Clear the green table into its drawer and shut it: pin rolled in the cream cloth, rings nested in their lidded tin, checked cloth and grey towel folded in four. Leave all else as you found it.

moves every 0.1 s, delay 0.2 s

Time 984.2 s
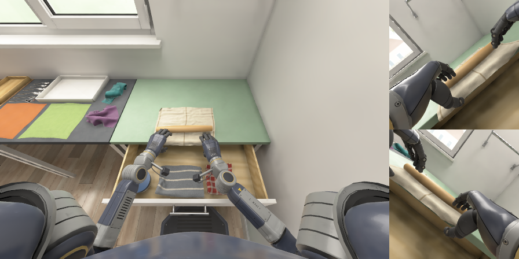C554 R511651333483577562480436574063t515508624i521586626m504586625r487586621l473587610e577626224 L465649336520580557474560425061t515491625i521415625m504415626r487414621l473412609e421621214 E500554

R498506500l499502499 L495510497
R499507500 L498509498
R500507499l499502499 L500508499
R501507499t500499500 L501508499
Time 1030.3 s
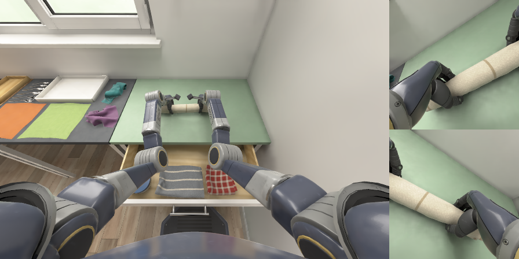C554 R509652402484599505498495600023t515517624i522558627m504551626r487552622l472566609e527605295 L465652401515599506502505400028t515486624i520441625m504445626r487447623l472415609e463611294 E500554

R500497498 L501496499l500501500
R500494498 L501493499l500501500
R500491498e495495503 L500491499l500501500
R500490498e495495503 L500490499
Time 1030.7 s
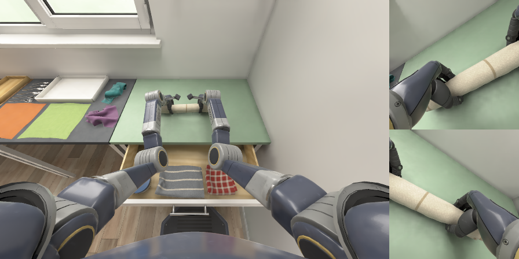C554 R509651401484599505499495600023t515517624i522558627m504551626r487552622l472566609e526605295 L465651400515599505502505400028t515486624i520441625m504445626r487447623l472417609e463611294 E500554

R500490498500500499500 L500490499m500509496l500501500
R500491497 L501490498t502476496
R500490496 L501490496l500501500e505498501
R500489494 L501489494501500500500t502476496
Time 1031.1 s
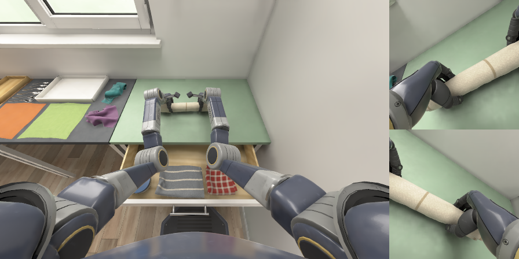C554 R509648401484599505499495600022t515517624i522558627m504551626r487552622l472566609e525604295 L465648400515599506502505400026t515485624i520441625m503446626r487447622l472418609e463611295 E500554

R500489491501500500500 L500488493m501509496l500501500
R499489489 L500488491501500500500i500511496
R500488489501500500500 L501487490501500500500l500501500
R500487489 L501487490501500500500
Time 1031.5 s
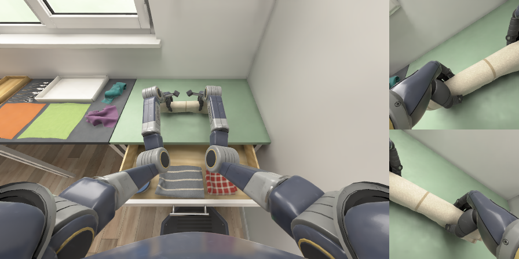C554 R509644399484599506499494600023t515517624i522558627m504551626r487552622l472566609e524606293 L465644398516599506501506400024t515483624i520441625m503447626r487447622l472419609e464611293 E500554

R500489489501500499500 L501488490501500500500t502478496l500501500
R499489490501500499500 L501488490501500500500
R499492493 L501491493501500500500l500501500
R500496496 Ll501501500
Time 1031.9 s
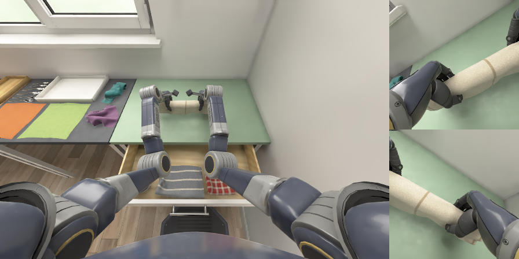C554 R509638394485598508499492600023t515517624i522558627m504551626r487552622l472566609e522609288 L465638394516598508501508400023t515483624i521441625m503448626r487448622l472420609e465614290 E500554

R500498498500500500500
R500499499 Li500512497m502508497l500501500
Lt502478496
Ll500501500
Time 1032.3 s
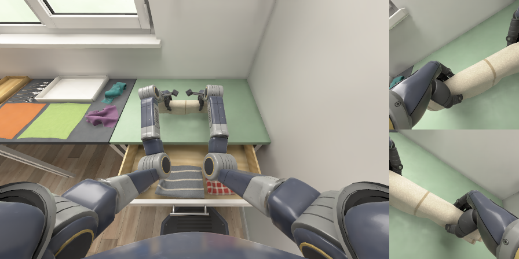C554 R509637394484598508500492600023t515517624i523558627m504551626r487552622l472566609e522609288 L465638393516598509501509400022t515482624i521441625m503448626r487448622l473421609e465614290 E500554

Lt501477496i499513496m501509496l500501500
hold
Ll500501500
Li499514495l500501500
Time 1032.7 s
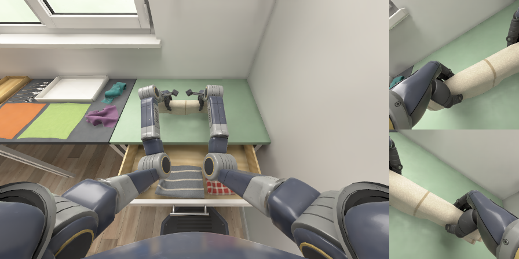C554 R509638394484598508500492600023t515517624i523558627m504551626r487553622l472566609e522609288 L465638393516598509501509400022t515482624i521441626m504449627r487448622l472422609e465614290 E500554

hold
Ll500501500
hold
R500498494 L500498494l500501500
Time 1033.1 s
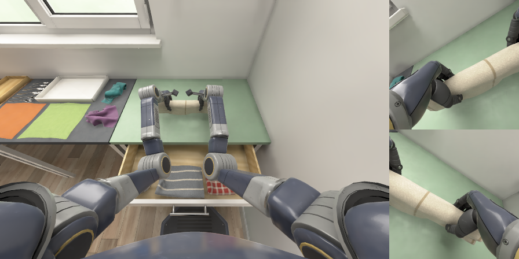C554 R509638394484598508499492600023t514517624i523558627m504551626r487553622l472566609e522609288 L465638393516598509501509400022t515482624i521441626m504449627r487448622l472423609e465614290 E500554

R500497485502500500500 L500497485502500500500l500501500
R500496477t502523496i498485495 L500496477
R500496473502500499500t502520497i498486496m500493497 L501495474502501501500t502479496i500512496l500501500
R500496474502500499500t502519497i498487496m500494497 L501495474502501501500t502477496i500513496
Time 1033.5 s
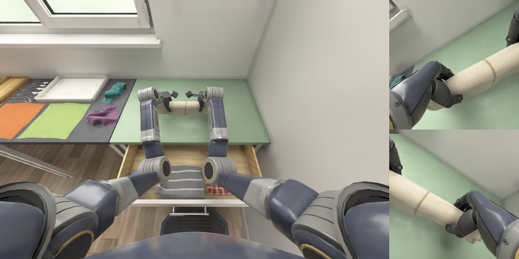C555 R509637388484598510500490600023t514517624i523558627m504551626r487553622l472566609e522613283 L465637388516598510501510401022t515482624i521441626m504449627r487448622l472424609e465618285 E500554

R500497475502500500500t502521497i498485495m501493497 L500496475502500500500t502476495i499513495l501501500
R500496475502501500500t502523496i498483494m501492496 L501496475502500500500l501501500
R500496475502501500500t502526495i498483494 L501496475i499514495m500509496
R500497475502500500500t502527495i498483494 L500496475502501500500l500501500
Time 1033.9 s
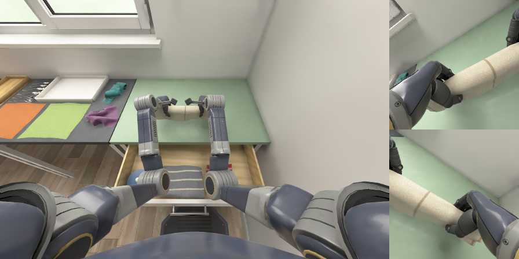C554 R509635378485598513500487599024t514516624i522558627m504551627r487552622l472566609e524620274 L465635378516598514500514401021t515481624i520441626m504449627r487448622l473425609e464623276 E500554

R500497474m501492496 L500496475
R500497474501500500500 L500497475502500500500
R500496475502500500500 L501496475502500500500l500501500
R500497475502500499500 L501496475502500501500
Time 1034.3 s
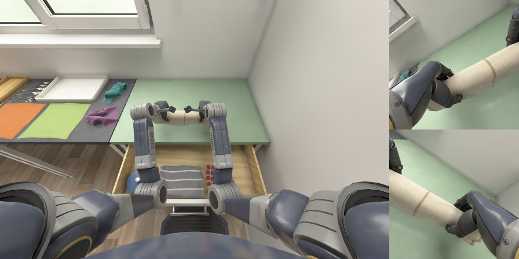C554 R509634367484597516501484599024t514516624i522558627m503551627r487553622l472566609e527625265 L465634367516597516500517401021t515481624i521441626m503450627r487448622l473426609e462628267 E500554

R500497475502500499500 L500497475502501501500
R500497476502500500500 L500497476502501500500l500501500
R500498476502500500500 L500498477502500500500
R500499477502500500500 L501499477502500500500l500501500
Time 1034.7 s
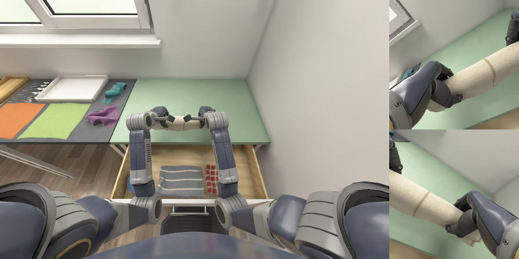C554 R509633357484597520501480598024t514516624i522558627m503551627r487553622l472566609e533629256 L464633357516597520499520402021t515481624i521441626m503450627r487448622l472427609e457631257 E500554

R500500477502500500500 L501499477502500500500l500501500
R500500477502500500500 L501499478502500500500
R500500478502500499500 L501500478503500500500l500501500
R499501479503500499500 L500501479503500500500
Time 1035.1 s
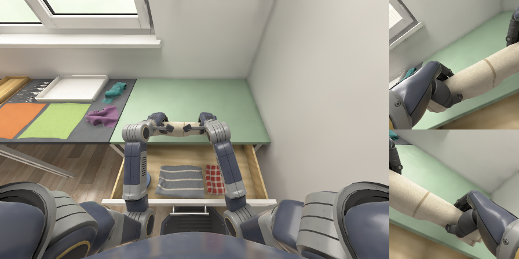C554 R509633348484596523501477597024t514516624i522558627m503551627r487553622l472566609e541632248 L464633348516596523499523403021t515481624i521441626m503450627r487448622l472428609e452633246 E500554

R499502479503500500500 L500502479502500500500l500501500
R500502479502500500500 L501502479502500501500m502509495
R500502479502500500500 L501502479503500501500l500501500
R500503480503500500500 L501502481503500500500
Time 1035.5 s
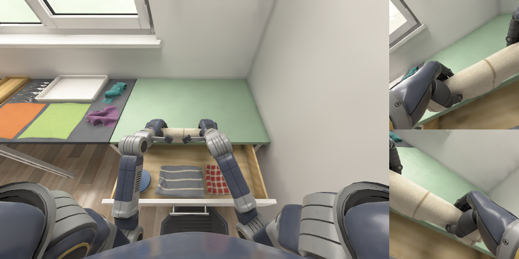C554 R509634340484595527501473596024t514516624i522558627m503551627r487553622l472566609e549633243 L464634340516595526499527404021t515481624i521441626m503450627r487448622l472429609e446632237 E500554

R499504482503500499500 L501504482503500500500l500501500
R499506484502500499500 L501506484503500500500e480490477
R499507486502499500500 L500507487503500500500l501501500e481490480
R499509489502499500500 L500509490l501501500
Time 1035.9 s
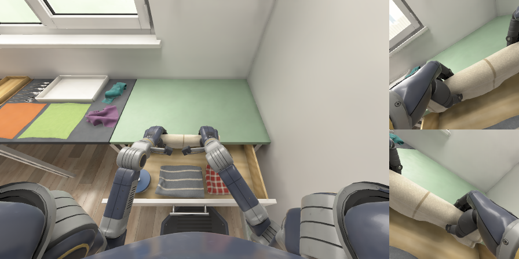C554 R509636332485594531501469595024t514516624i522558627m503551627r487553622l472566609e562632237 L464636332516594531499531405021t515481624i521441626m505450627r487448622l472430609e435628223 E500554

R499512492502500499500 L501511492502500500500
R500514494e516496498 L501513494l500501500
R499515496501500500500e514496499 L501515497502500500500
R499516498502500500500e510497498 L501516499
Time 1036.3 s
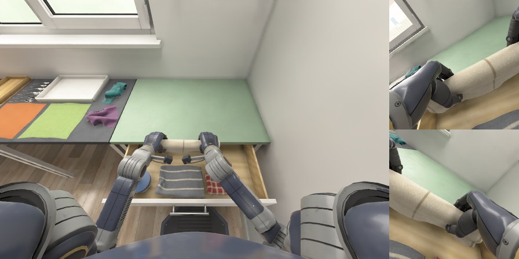C554 R509641328485593534501466594024t514516624i522558627m503551627r487553622l472566609e570630234 L464641329516593533499534406021t515481624i521441626m505450627r487448622l473430609e430625216 E500554

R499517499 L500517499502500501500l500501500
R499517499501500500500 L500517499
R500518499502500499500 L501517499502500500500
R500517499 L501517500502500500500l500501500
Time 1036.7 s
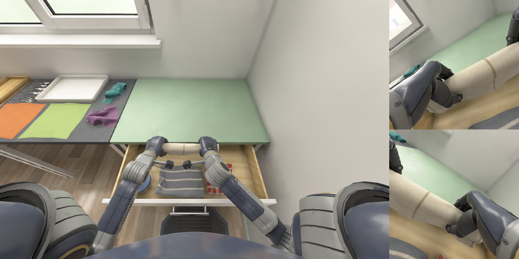C554 R509648328484592536501464593024t514516624i522558627m503551627r487553622l472566609e573629233 L464648328516592535499536407020t515481624i521441626m505450627r487448622l472431609e429623214 E500554

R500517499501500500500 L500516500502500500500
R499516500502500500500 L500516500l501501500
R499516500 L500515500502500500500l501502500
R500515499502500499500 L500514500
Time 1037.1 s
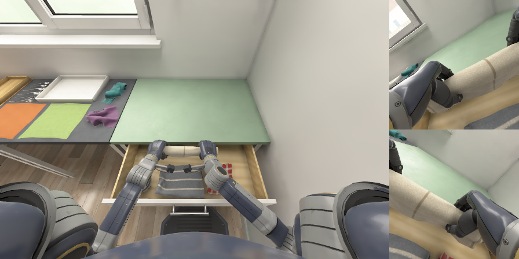C554 R509655328484591538501462592023t514516624i522558627m503551627r487552622l472566609e575628232 L464655329516591538499538408020t515481624i521441626m505450627r487448622l472432609e429622212 E500554

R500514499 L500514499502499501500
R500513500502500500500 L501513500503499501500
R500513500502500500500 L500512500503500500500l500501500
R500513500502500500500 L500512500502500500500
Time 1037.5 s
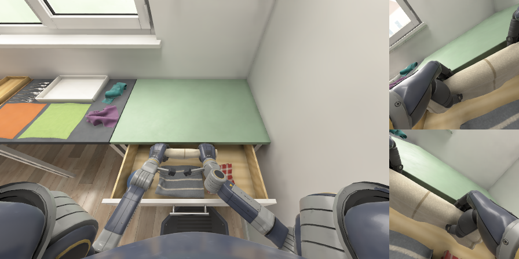C554 R509662328485590540501459591023t514516624i522558627m503551627r487552622l472566609e576628232 L464662329516590540499541409020t515481624i521441626m505450626r487448622l472433609e430622210 E500554

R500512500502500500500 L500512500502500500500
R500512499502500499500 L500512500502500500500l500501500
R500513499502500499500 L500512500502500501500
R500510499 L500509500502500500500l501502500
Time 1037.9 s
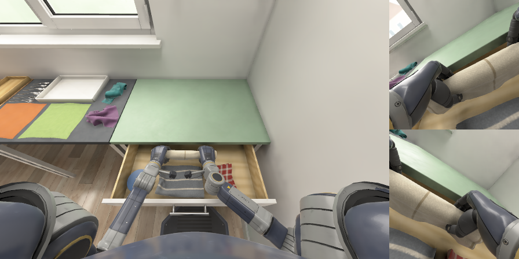C554 R509668329485589543501456590023t514516624i522558627m503551626r487552622l472566609e576628232 L464668329516589543499544410020t515481624i521441626m505450626r487449622l472434609e433623210 E500554

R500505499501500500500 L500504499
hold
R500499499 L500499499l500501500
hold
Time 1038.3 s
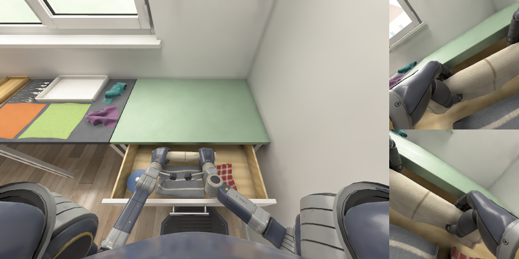C554 R508671329485588545501454589023t514516624i522558627m503551626r487552622l472566609e576628232 L464671329517588545499545411020t515481624i521441626m505450626r487449622l473436609e435623210 E500554

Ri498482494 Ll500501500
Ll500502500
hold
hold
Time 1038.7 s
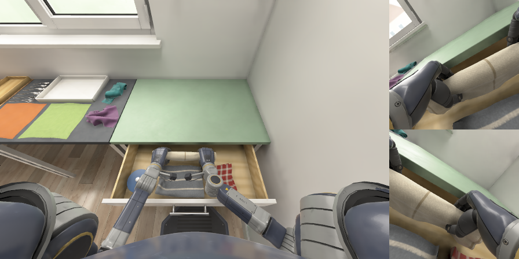C554 R508671329485588545501454589024t514516624i521559627m503551627r487553622l472566609e576628232 L464671329517588545499545411020t515481624i521441626m505450626r487449622l472437609e435623210 E500554

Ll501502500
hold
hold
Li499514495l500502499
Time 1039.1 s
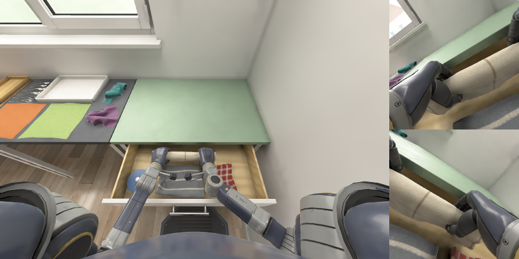C554 R508671329485588545501454589024t514516624i521559627m503551627r487553622l472566609e576628232 L464671329517588545499545411020t515481624i521441626m505450626r487448622l472439610e435623210 E500554

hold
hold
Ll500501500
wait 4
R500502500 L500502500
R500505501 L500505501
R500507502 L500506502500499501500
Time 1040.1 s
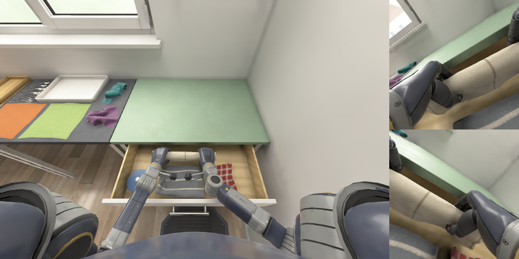C554 R508671329485588545501454589024t514516624i521559627m503551627r487553622l472566609e576628232 L464671329517588545499545411020t515481624i521442626m505450626r487448622l472439609e435623210 E500554

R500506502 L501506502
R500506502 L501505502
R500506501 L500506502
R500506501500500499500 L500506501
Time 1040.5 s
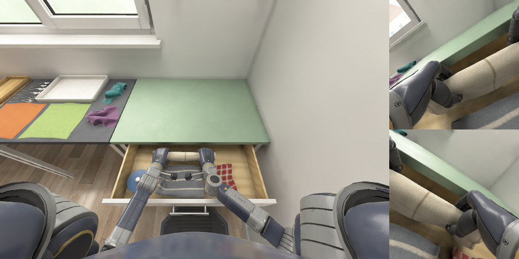C554 R509674330485588545501454589024t514516624i521559627m503551627r487553622l472566609e575629232 L464674330516588545499545411020t515481624i521442626m505450626r487448622l472439609e437624211 E500554

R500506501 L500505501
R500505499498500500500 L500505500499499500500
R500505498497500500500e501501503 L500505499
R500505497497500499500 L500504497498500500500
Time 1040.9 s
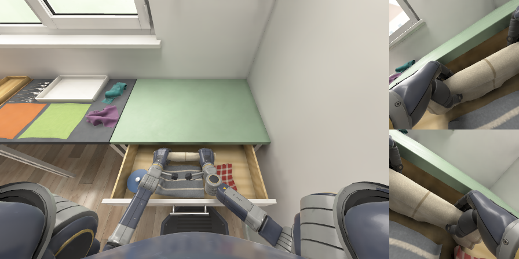C554 R509677331485588545501455589024t514516624i521559627m503551627r487553622l472566609e574629232 L464677331516588544499545411020t515481624i521442626m505450626r487448622l472439609e438625212 E500554

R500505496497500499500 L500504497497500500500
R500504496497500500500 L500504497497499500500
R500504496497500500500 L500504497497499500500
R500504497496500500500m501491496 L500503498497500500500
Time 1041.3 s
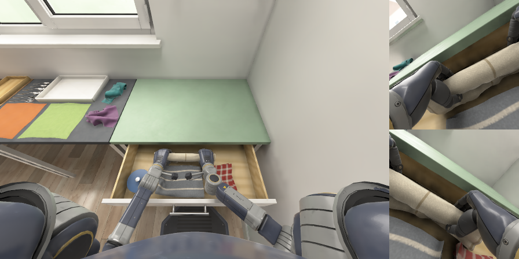C554 R509679330485590541501458591024t514516624i521559627m503551627r487553622l472566609e574629233 L464679331516590541499542409020t515481624i521442626m505450626r487448622l472439609e437625213 E500554

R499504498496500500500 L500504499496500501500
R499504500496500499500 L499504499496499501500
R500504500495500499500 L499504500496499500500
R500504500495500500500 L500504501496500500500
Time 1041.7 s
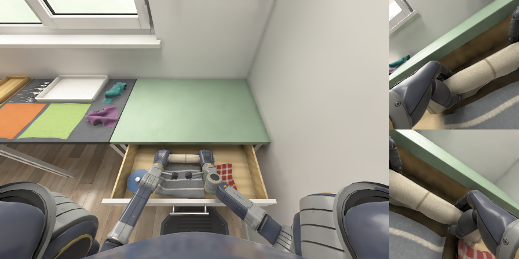C554 R509682329485592537501463593024t514516624i521559627m503551627r487553622l472566609e573629233 L464682330516592536499537407020t515481624i521442626m505450626r487448622l472439609e435625214 E500554

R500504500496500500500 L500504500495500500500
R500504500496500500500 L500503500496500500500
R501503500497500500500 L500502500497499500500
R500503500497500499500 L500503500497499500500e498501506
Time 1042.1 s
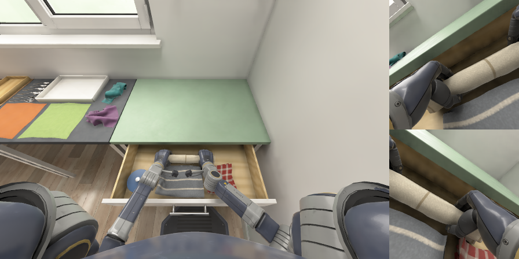C554 R509684329485594530501470595024t514516624i521559627m503551627r487553622l472566609e571630234 L464684330516594529499530405020t515481624i521442626m505450626r487448622l472439609e433626217 E500554

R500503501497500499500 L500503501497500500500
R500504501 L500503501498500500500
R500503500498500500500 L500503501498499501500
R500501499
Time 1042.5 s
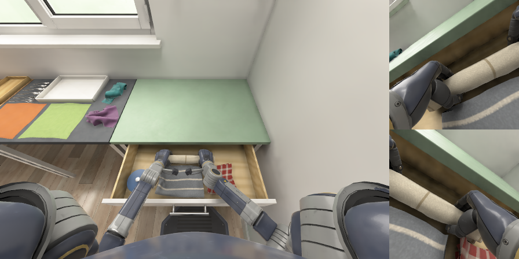C554 R509686330485596525501474597024t514516624i521559627m503551627r487553622l472566609e569630234 L464686330516595525499526403020t515481624i521442626m505450626r487448622l472439609e432627220 E500554

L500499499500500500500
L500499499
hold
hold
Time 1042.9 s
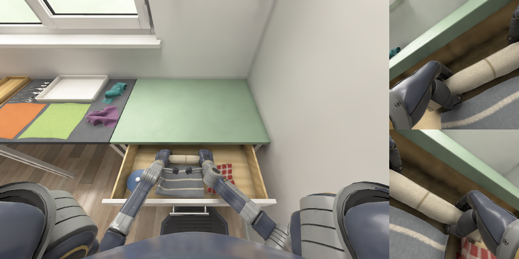C554 R509687330485596524501476597024t514516624i521559627m503551627r487553622l472566609e569630234 L464687330516596524499524403020t515481624i521442626m505450626r487448622l472439609e432627220 E500554

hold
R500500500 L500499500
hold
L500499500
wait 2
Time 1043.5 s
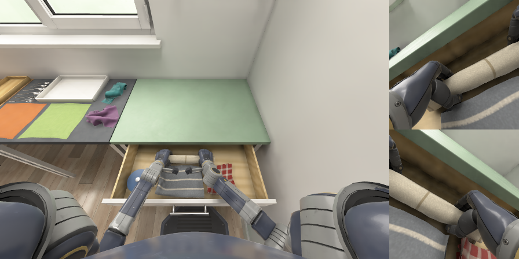C554 R509687330485596524501476597024t514516624i521559627m503551627r487553622l472566609e569630235 L464687330516596524499524403020t515481624i521442626m505450626r487448622l472439609e432627220 E500554

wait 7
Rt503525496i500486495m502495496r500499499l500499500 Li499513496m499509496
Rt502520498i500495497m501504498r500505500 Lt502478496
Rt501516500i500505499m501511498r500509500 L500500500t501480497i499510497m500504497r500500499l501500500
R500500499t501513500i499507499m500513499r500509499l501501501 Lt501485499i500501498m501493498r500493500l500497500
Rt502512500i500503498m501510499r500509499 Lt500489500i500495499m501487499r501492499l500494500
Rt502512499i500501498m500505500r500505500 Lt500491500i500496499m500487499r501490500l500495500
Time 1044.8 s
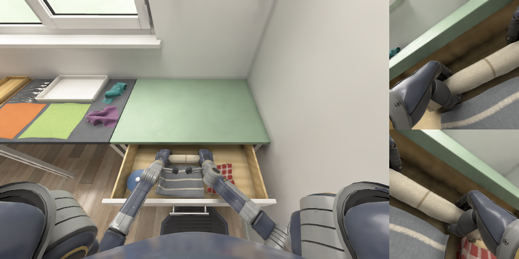C554 R509687330485596524500476597025t514521625i521563627m504559625r487560622l472568609e569630235 L464687331516596524499525403020t515480624i521441626m503450626r487448622l472439609e433627220 E500554

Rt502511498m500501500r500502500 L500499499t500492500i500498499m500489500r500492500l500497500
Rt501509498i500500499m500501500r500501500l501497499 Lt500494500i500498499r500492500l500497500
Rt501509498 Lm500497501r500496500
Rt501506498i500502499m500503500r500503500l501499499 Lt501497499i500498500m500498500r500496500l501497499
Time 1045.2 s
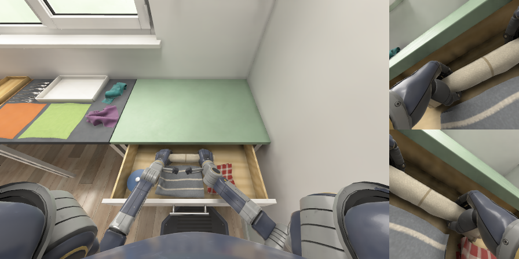C554 R509687330485596524500476597026t515526625i521567625m504566625r487566621l472571610e569630234 L464688331515596524499524403026t514475625i521433625m504434625r488436621l472431609e432627220 E500554

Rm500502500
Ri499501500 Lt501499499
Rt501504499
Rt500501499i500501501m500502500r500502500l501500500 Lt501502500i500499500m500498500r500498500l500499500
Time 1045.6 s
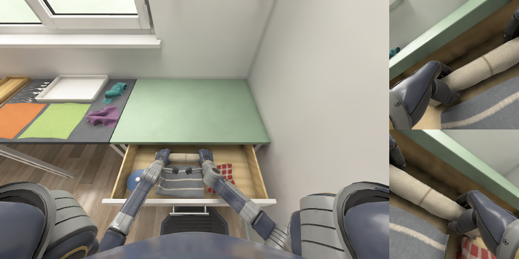C554 R509687330485596524500476597026t515528624i521569624m504568625r487569621l473572609e569630234 L464688331515596524499524403026t515472624i521430625m504432625r488432621l473427609e432627220 E500554

Rt500500499 Lt501502500
Rt500497499i501503501m500504500r500504500l500502500 Lt501504500i500497500m500497500r500496500l499498501
Rt500496499l500502500 Lt500504500
Rt500496500l500502500 Lm500498500
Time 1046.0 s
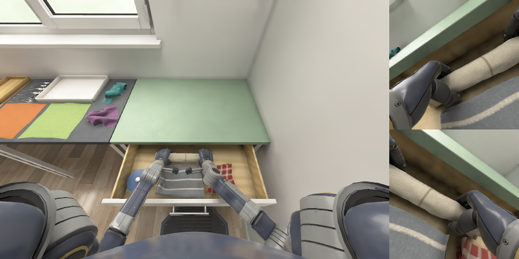C554 R509687330485596524500476597028t515527624i521570625m504570625r487570621l473572609e569630234 L464688330515596524499524403031t515476624i521429625m504430625r488430621l473426609e433627220 E500554

Lt500502500
Rt500497501i500502500m500502500r500502500l500503500 L500499499t500504500i499498500m500498500r500498500l500498500
Lm500498500
Rt500496500i499503499m500503500r500503500l499504500 Lt500505500i500497499m500496500r500496500l500497500
